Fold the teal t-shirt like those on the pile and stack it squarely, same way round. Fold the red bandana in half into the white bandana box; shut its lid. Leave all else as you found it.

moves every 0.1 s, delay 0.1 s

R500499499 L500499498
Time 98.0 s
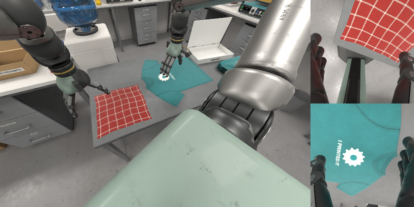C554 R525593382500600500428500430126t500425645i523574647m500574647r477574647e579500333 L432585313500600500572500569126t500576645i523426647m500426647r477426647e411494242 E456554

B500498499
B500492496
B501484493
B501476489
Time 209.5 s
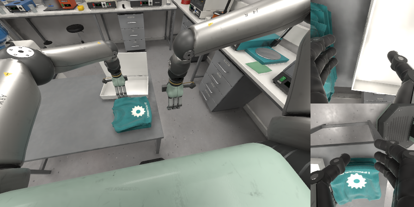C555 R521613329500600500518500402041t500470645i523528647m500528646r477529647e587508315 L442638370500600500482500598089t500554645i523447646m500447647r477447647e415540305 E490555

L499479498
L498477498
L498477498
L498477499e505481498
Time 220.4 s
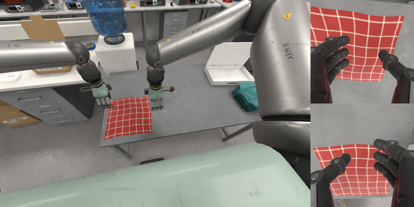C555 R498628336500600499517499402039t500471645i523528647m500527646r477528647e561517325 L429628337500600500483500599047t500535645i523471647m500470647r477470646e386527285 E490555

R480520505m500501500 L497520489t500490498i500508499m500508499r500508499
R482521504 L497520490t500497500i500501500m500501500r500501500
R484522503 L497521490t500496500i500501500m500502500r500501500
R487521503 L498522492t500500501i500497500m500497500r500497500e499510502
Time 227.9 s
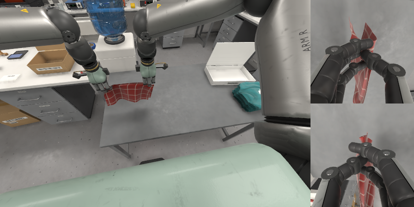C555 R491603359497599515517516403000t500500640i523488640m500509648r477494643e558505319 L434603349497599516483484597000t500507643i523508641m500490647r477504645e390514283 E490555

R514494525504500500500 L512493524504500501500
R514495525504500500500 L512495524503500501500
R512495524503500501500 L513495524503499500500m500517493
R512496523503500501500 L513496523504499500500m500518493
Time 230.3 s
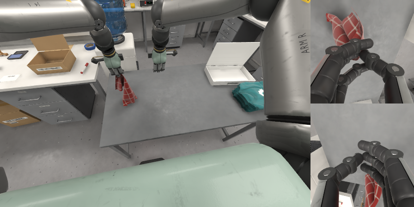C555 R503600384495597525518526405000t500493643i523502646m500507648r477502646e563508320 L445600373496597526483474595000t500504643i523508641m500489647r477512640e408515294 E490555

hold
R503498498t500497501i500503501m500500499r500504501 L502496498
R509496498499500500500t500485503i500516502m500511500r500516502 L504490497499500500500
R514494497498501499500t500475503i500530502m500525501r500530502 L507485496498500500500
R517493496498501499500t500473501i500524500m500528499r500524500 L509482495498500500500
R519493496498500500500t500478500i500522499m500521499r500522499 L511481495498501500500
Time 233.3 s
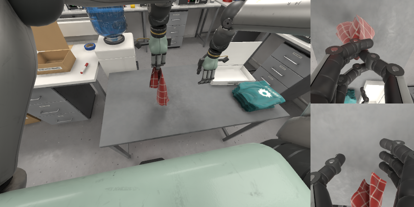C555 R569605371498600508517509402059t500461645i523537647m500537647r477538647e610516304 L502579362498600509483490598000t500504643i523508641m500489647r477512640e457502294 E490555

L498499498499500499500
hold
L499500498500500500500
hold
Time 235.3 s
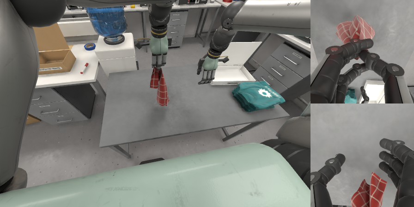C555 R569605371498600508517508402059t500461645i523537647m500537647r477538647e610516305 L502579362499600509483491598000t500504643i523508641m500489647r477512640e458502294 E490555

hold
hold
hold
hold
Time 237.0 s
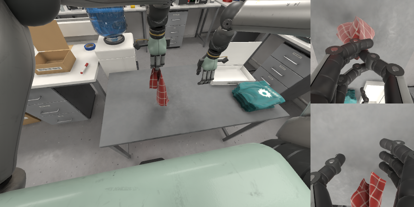C555 R567605370498600508517509402059t500461645i523537647m500537647r477538647e610516305 L499580361499600509483491598000t500504643i523508641m500489647r477512640e454502295 E490555

R491501495 L486507496
R491501495 L486508496
R490501495 L485509496
R489502495 L484510496
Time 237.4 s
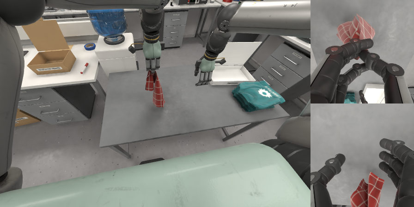C555 R564606368499600508517508402059t500461645i523537647m500537647r477538647e609516306 L494584360498600509483491598000t500504643i523508641m500489647r477512640e447502296 E490555

R488502494 L483511496
R487502494 L482512495
R487503494 L480514495
R486504494 L479516495
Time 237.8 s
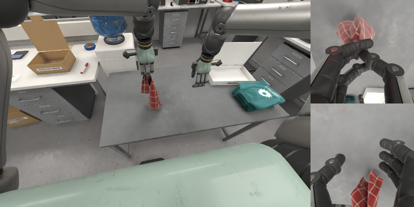C555 R559608366499600508517508402059t500461645i523537647m500537647r477538647e608516307 L486590359499600509483491598000t500504643i523508641m500489647r477512640e438504297 E490555

R484504494 L479518495
R483505494 L478520494
R482506494 L477521494
R481506493e488499508 L476523493e481508501
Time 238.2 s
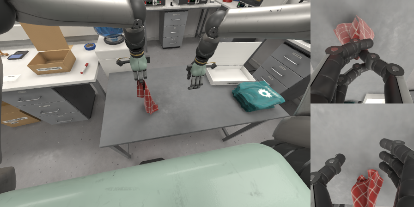C555 R552611364499600508517508402059t500461645i523537647m500537647r477538647e605517310 L477599357498600509483491598000t500504643i523508641m500489647r477512640e428507298 E490555

R480506493e487499508 L475525493
R480506493e487501509 L476524493
R480507493e487502509 L475524493
R479507493 L475524494
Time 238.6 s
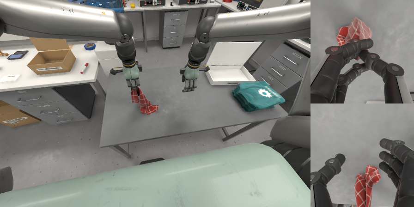C555 R543614361499600508517508402059t500461645i523537647m500537647r477538647e600516313 L467610354498600509483491598000t500504643i523508641m500489647r477512640e419511298 E490555

R479507493 L476524494
R479506493499500500500 L476524493499500500500
R479507493498500500500 L475525493498500500500
R478507494498500500500 L475524494497500499500
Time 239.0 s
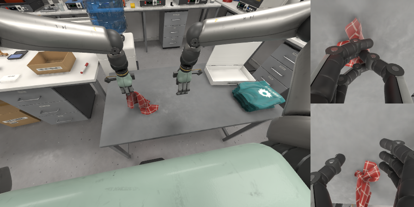C555 R534617359499600507517507402059t500461645i523537647m500537647r477538647e594517317 L456621352498600507483493598000t500504643i523508641m500489647r477512640e411517297 E490555

R478507494497500499500 L476524494497500499500
R479506494497500499500 L476522494497500500500
R479506493497500500500 L477522494497500500500
R480506493497500500500 L479521495e486520500
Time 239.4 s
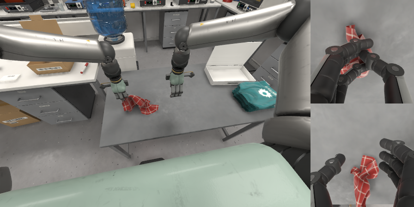C555 R525620356500600502517502401059t500461645i523537647m500537647r477538647e585519321 L446631350499600502483498599000t500504643i523508641m500489647r477512640e406523297 E490555

R482505494 L479519495499500499500e485521499
R483504494 L480518495e489516499
R484502495 L481516496499500500500e490516499
R485502495 L483515496e488519498
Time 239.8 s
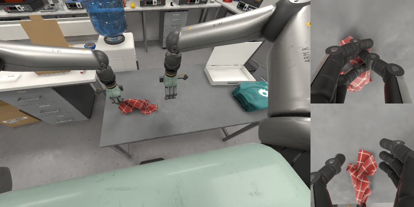C555 R518623354500600500517500401059t500461645i523537647m500537647r477538647e579520323 L437640348500600500483500599000t500504643i523508641m500489647r477512640e399530296 E490555

R486503495 L484514496e489516497
R487503495 L484513497
R489502496 L486511497
R490501496 L487510497
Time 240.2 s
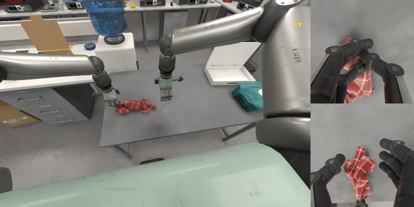C555 R512624352500600500517500401059t500461645i523537647m500537647r477538647e574522325 L431646347500600500483500599000t500504643i523508641m500488647r477512640e395535294 E490555

R490501496 L488509497
R491501497 L489508497
R492500497 L490507497
R493500497 L491506498
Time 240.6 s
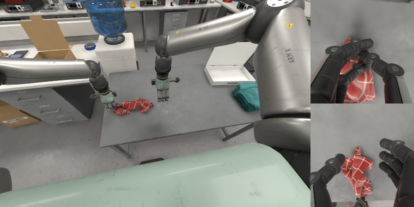C555 R508625351500600500517500401059t500461645i523537647m500537647r477538647e571522326 L426650346500600500483500599000t500504643i523508641m500488647r477512640e392537293 E490555

L495503498
hold
R501499499
hold
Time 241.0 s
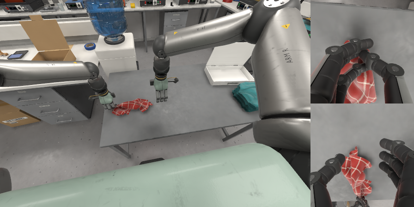C555 R507625351500600500517500401059t500461645i523537647m500537647r477538647e570522326 L424651346500600500483500599000t500504643i523508641m500488647r477512640e392538292 E490555

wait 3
R501500499
hold
hold
R501499499
hold
R500499500t500501500i500498500m500498500r500499500
R496503501t500504500i500496500m500496500r500495500e490502502
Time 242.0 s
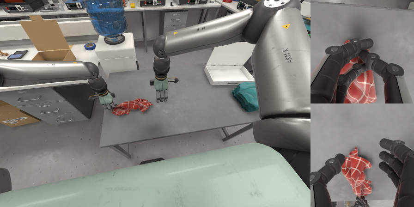C555 R507625351500600500517500401059t500461645i523537647m500537647r477538647e570522326 L424651346500600500483500599000t500504643i523508641m500489647r477512640e392538292 E490555

R491508503t500506499i500497499m500497499r500497499e485504503
R487512505t500501500i500499500r500499500
R485514506t500501500i500499500m500499500r500499500
R484516505t500508499i500496500m500495500r500496500
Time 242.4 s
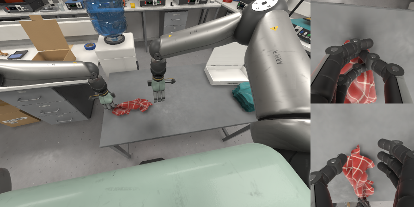C555 R502630353500600500517500401052t500464645i523534647m500534646r477535646e564525327 L424651346500600500483500599000t500504643i523508641m500489647r477512640e392538292 E490555

R484517505t500501500i500499500m500499500r500499500
R486517506r500499500
R486517506
R488519505
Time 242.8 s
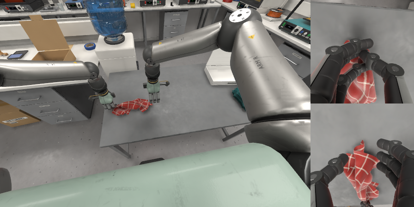C555 R495638356500600500517500401049t500466644i523533646m500533646r477533646e555531329 L424651346500600500483500599000t500504643i523508641m500489647r477512640e392538292 E490555

R490519504
R493519502
R496518501
R498518501
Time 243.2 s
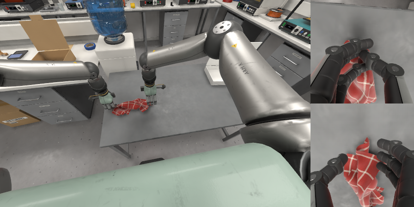C555 R491647358500600500517500401050t500466645i523533646m500533646r477533646e550537329 L424651346500600500483500599000t500504643i523508641m500489647r477512640e392538292 E490555

R498517500
R499515499
R500512500
R500509500
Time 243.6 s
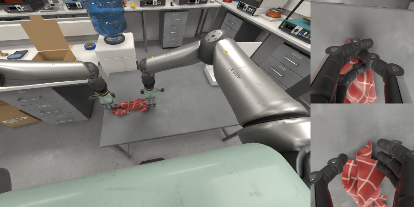C555 R490654358500600500517500401050t500466645i523533646m500533646r477533646e548542330 L424651346500600500483500599000t500504643i523508641m500489647r477512640e392538292 E490555

R501507499
R501505499
R501504499
hold
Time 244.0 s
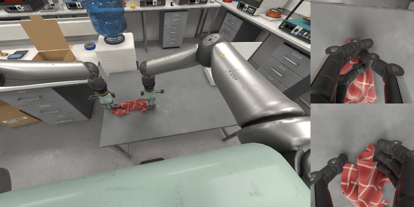C555 R490656358500600500517500401050t500466645i523533646m500533646r477533646e547544330 L424651346500600500483500599000t500504643i523508641m500489647r477512640e392538292 E490555

hold
R500502498t500501500i500499500m500499500
Rt500504500i500495500m500495500r500496500
R500501498
R500501498t500504500i500495500m500495500r500496501
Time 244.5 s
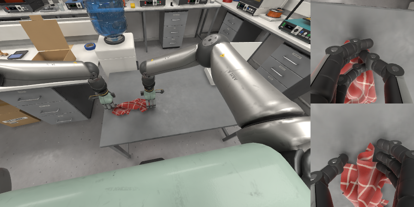C555 R490656358500600500517500401045t500468645i523530646m500530646r477531646e547544330 L424651346500600500483500599000t500504643i523508641m500489647r477512640e392538292 E490555

Rt500504500i500495500m500495500r500496501
Rt500504500i500495500r500496501
Rt500504500i500495500m500496500r500496500
Rt500504500i500495500m500496500r500496500
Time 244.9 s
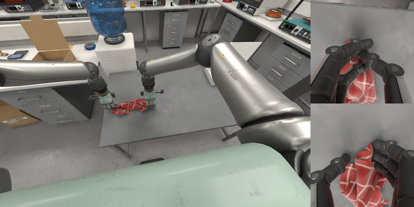C555 R490656358499600500517500401036t500472645i523525646m500525646r477527646e547544330 L424651346500600500483500599000t500504643i523508641m500489647r477512640e392538292 E490555

Rt500504500i500495500m500496500r500496500
Rt500504500i500495500m500496500
Rt500504500i500495500m500496500r500496501
Rt500504500i500495500m500496500
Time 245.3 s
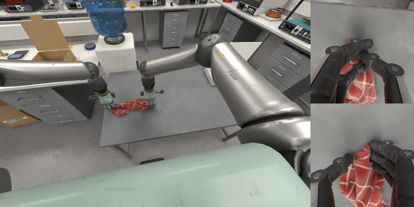C555 R490656358500600500517500401027t500476645i523519646m500521646r477523646e547544330 L424651346500600500483500599000t500504643i523508641m500489647r477512640e392538292 E490555

Rt500504500i500495500m500496500r500497501
Rt500504500i500495500m500496500r500496500
Rt500504500i500495500m500496500r500496500
Rt500504500i500495500m500496500r500496500
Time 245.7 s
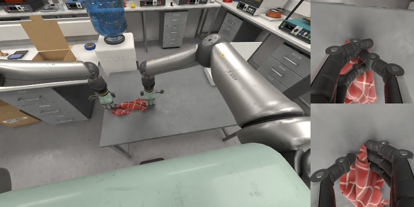C555 R490656358499600500517500401018t500481645i523513646m500516646r477519646e547544330 L424651346500600500483500599000t500504643i523508641m500489647r477512640e392538292 E490555

Rt500504500i500495500m500496500r500497501
Rt500504500i500495500m500496500r500497501
Rt500504500i500495500m500496500r500497501
Rt500504500i500495500m500496500r500496500
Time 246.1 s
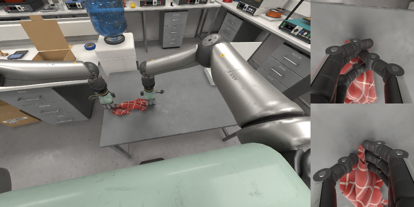C555 R490656358499600500517500401009t500485645i523508647m500512646r477514646e547544330 L424651346500600500483500599000t500504643i523508641m500489647r477512640e392538292 E490555

Rt500504500i500495500m500496500r500496500
Rt500504500i500495500m500495500
Rt500504500i500495500m500495500r500497501
Rt500505500m500495500r500497501
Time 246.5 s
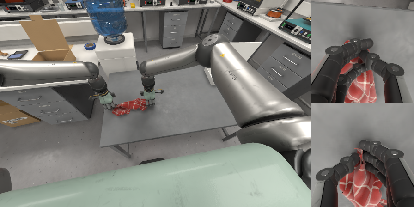C555 R490656358500600500517500401002t500487645i523503647m500507647r477511646e547544330 L424651346500600500483500599000t500504643i523508641m500489647r477512640e392538292 E490555

Rm500495500r500496501
Rt500503500m500494500r500495500
Rt500501499m500498499r500494499
Rr500494500
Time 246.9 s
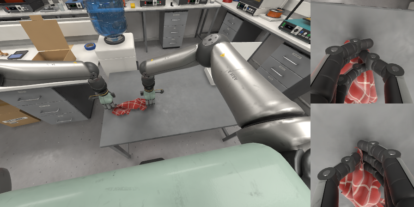C555 R490656358500600500517500401001t500488646i523501647m500506648r477506647e547544330 L424651346500600500483500599000t500504643i523508641m500489647r477512640e392538293 E490555

Rr500494500
Rt500503499m500497499r500500499
Rt500512495i500494497m500493497r500497497
Rt500521490i500489495m500488495r500492496
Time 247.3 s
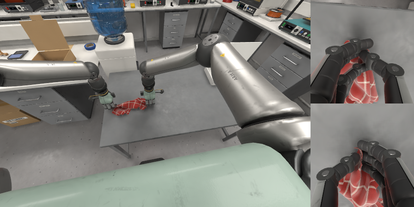C555 R490656358499600500517500401001t500488645i523501647m500507647r477504646e547544330 L424651346500600500483500599000t500504643i523508641m500489647r477512640e392538292 E490555

Rt500526486i500486493m500484493r500488494
hold
Ri500494496
hold
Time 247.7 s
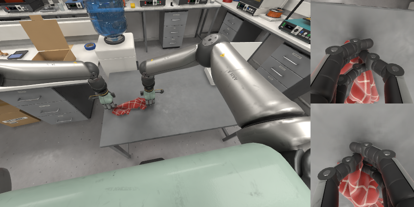C555 R490656358500600500517500401000t500490645i523488640m500508647r477501645e547544330 L424651346500600500483500599000t500504643i523508641m500489647r477512640e392538292 E490555

hold
R501496497i500501500
R500489496i500501501
R499483496e499487499
R499480495
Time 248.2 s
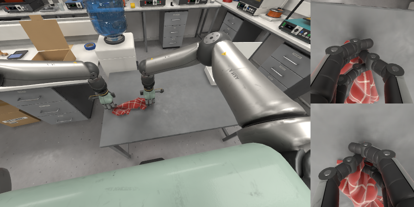C555 R489652357500600500517500401000t500492644i523488640m500510648r477501645e548541329 L424651345500600500483500599000t500504643i523508641m500489647r477512640e392538292 E490555

R499480493
R500480492
R500482489
R500483486
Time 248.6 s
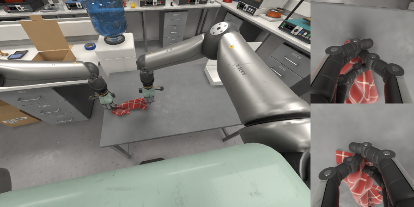C555 R489644354500600500517500401000t500493644i523489641m500510649r477501645e550535329 L424651346500600500483500599000t500504643i523508641m500489647r477512640e392538292 E490555

R500484481
R501484476i500499500
R501487473
R500491472
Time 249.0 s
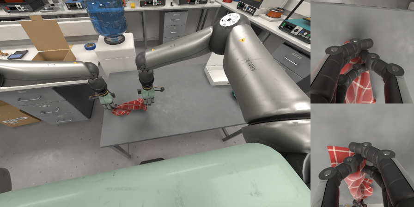C555 R489638345500600501517501401000t500493644i523488641m500510649r477501645e553531329 L424651346500600500483500599000t500504643i523508641m500489647r477512640e392538292 E490555

R500495473
R500498474
R500500476
R499502477
